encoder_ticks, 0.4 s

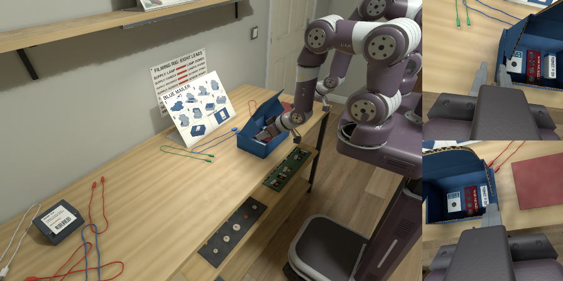R joints -26 -6 71 109 30 -37 -5, 400 -101 185, 69 -1 -73, 0 -100 1, 0. L joints -9 2 75 103 9 -45 -2, 420 159 150, 71 1 -70, -1 -100 -2, 22. Torso joints 796. Base. Camera -17 899 751, 58 -57 -58, -74 -66 -9
1756,1977,2856,3283,2391,1622,1986,0,1948,2074,2900,3217,2153,1533,2029,22,796,0,0,2048

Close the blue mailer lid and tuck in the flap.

1733,1944,2770,3347,2467,1689,1922,0,2031,2085,2863,3211,2063,1618,2016,0,796,0,0,2048
